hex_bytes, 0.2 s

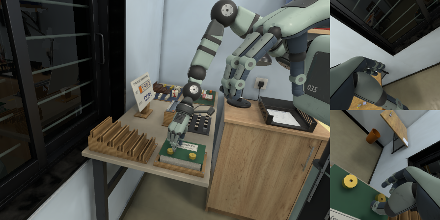R 78 409 624, 0 100 0, -51 0 -86, 21, tips 12 16 104, 13 63 106, 5 37 62, -9 34 55. L 132 70 253, 0 100 0, 99 0 15, 81, tips 13 10 103, 18 -89 104, 3 -89 105, -11 -90 102. Base. Camera 1315, 3 40 92, 100 -8 0

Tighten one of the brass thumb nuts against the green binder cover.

7B281381280780B3D6BAF8008008008008008008008008008008008008058007FF800800800000800800800800800800800800800800800800800800800
